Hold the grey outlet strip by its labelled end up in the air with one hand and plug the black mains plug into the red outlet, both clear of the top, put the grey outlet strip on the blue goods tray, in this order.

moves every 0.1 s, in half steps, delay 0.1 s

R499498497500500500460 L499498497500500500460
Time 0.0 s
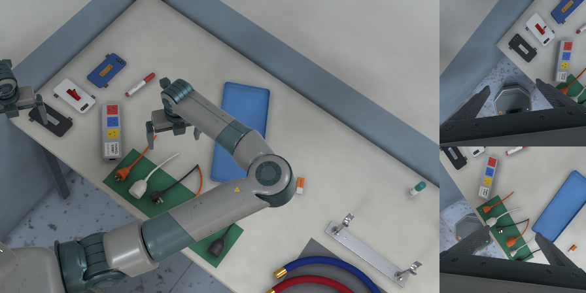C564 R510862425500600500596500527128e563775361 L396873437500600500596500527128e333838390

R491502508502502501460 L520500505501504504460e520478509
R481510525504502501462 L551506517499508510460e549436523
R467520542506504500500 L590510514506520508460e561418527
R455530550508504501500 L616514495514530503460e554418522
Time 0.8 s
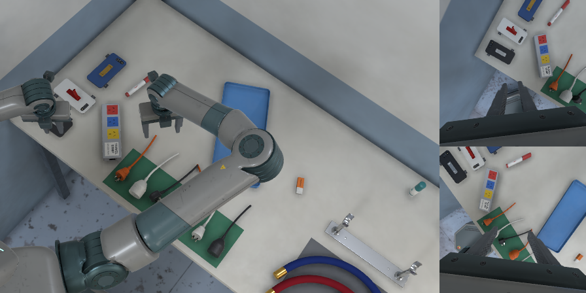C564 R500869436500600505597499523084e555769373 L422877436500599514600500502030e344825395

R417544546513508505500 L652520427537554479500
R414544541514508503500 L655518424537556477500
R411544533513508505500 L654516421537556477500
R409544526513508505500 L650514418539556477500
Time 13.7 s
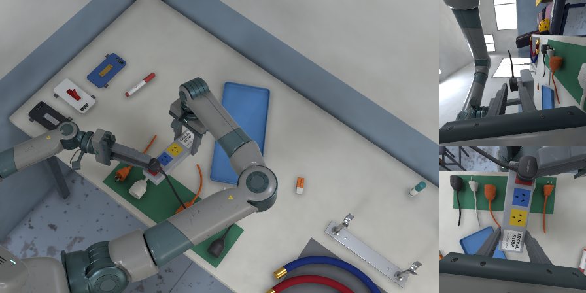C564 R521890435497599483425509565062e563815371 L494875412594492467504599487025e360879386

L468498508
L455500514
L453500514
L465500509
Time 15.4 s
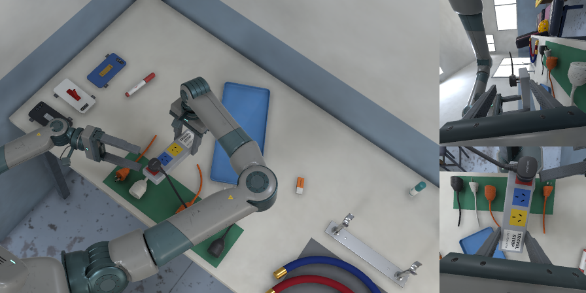C564 R521890435496598482425509565062e563815371 L486876415594492467504599487092e354880386

L522538478496482499500
L555530470496484499500
L578512470
L579500472
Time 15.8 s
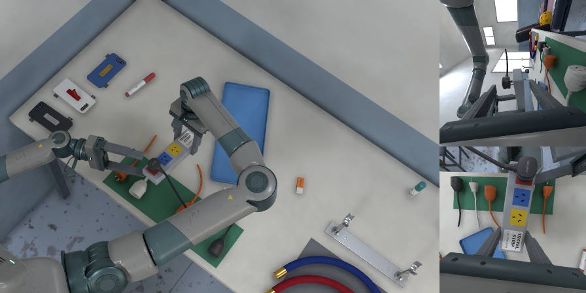C564 R521890434497598482425509565062e563815371 L493881411597491476506599485092e355886383

L560494480
L532494488
hold
hold
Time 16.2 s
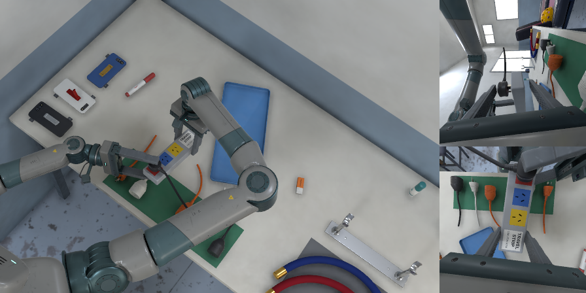C564 R521890435496598482425509565062e563815371 L501881409597491476506599485092e361886383

hold
L499498497
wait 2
L499498497500500500460
L497500497500500500460
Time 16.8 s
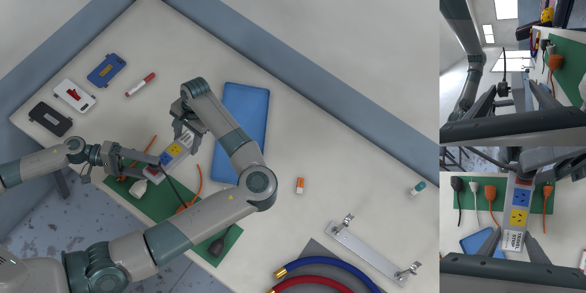C564 R521890435496598482425509565062e563815371 L501881409597491476506599485091e361886383

L499500497500500500460
L499498497500500500460
L499496497498500499460
L499496497499500497460
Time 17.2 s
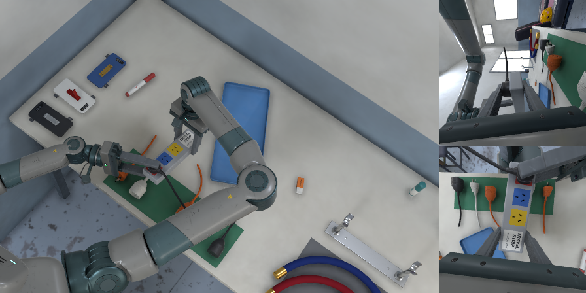C564 R521890435496598482425509565062e563815372 L501881409597491476505599486052e361886383

L499496497499500497460
hold
hold
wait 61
L499496497498498499527
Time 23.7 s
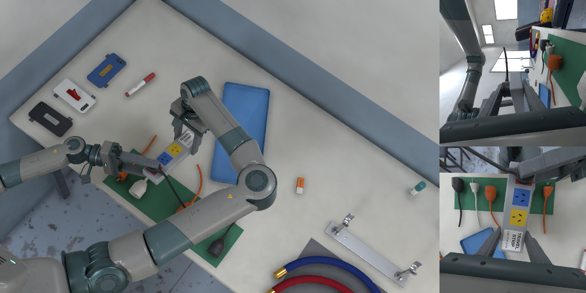C564 R521890434496598481425510565062e563815372 L501881409597491476505599485052e361886383

hold
hold
L499498497501500498500
R503496499500506500500 L487500500
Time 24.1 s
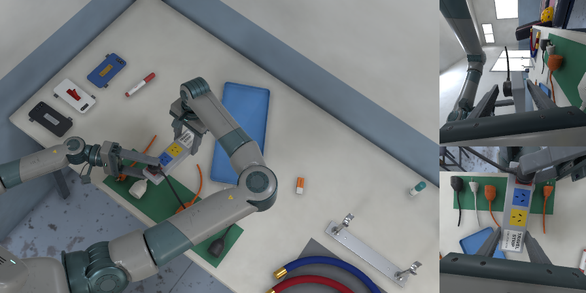C564 R521890434496598483425509565062e563815371 L501881409597491477506599485079e361886383

R510500501500516500500 L464502507
R519504506501532498500 L441504512
R528508510501548498500 L423504516
R537510515501562496500 L420504517
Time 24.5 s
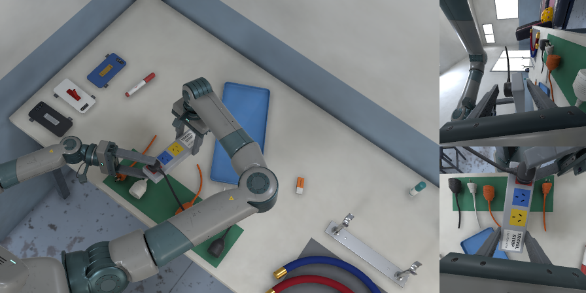C564 R522891435495598483430509571062e564816370 L496882410597490477506599485079e358887382

R547512518501572496500 L429504516
R552514520501578496500 L447502512
R554516521501580496500 L469500504
R556516521502582494500
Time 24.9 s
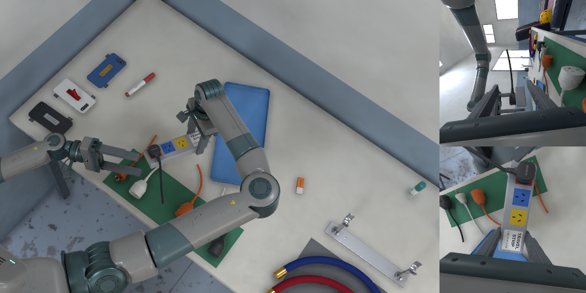C564 R531894439491599487468509594062e566821367 L484883413597490477506599485079e347887382

R555516519502582494500
R554516521504582495500
R556516521504582495500
R556516521504582495500
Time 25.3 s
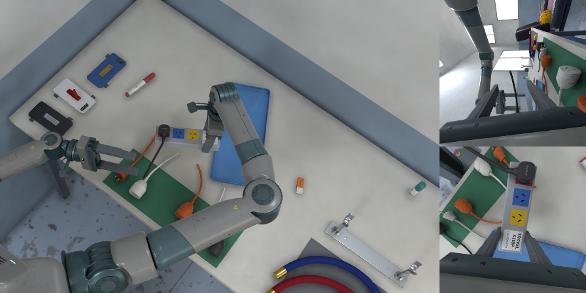C564 R539897443490599493510508599062e567823365 L483883413597490477506599485079e347887382

R556516521504582495500
R556516521504582495500
R557516519503582497500
R559516520503582497500
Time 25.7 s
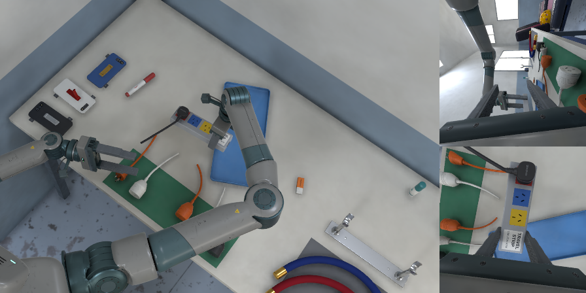C564 R548900447491600499555506583062e568826363 L483883414597490477506599485079e347887382

R557514519503582497500
R556514521504582495500e499504502
R557514519504582493500e497504508
R559518518504582493500e495498509
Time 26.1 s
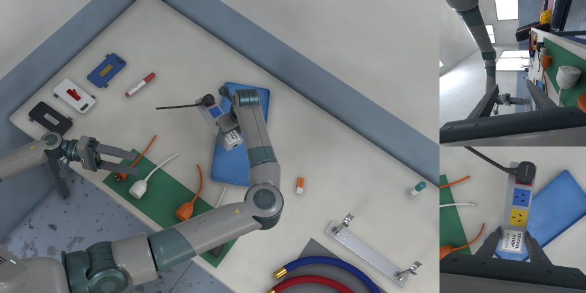C564 R558904451494600504588503548062e569827363 L483883413597490477506599485079e347887382

R559520518506582496500e492486516
R553534518506574496500e489484526
R540560514505556498500
R525580506503536497500
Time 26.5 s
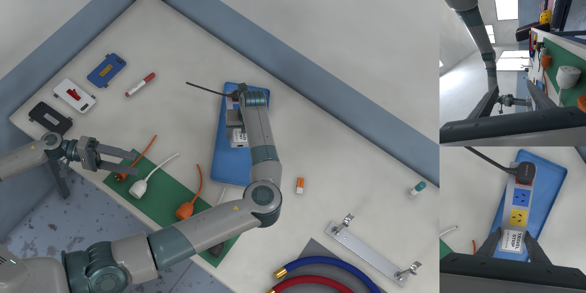C564 R568908455500600507600500503062e568826365 L483883413597490477506599485079e347887381

R512580502503518499500
R504562499
R499538497
R497518497
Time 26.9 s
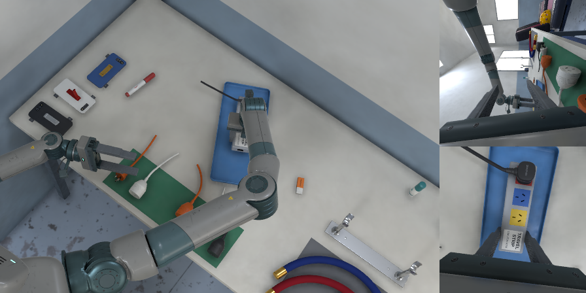C564 R572921456502600507599499486062e565825370 L483883414597490477506599485079e347887381

R498506495
hold
hold
hold
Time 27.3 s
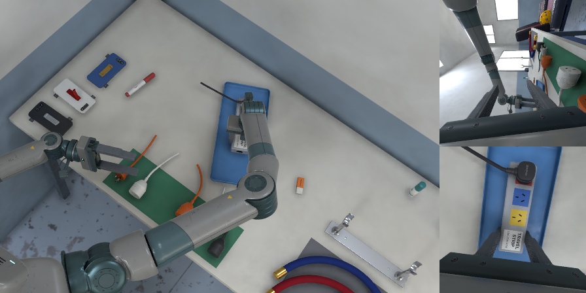C564 R572924456502600509599499486062e565826370 L483883413597490477506599485079e347887381

R499502496501500498520
hold
hold
R498500495499500497500
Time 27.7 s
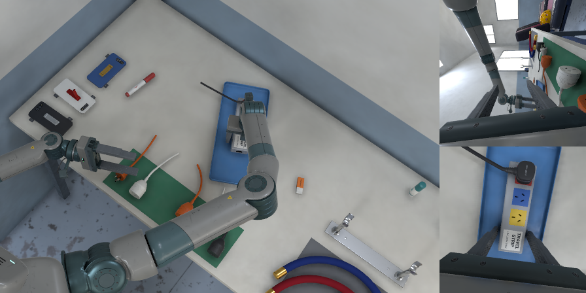C564 R572924456502600509599500486082e565826370 L483883413597490477506599485079e347887381

hold
R499488496
R499470496
R499444496
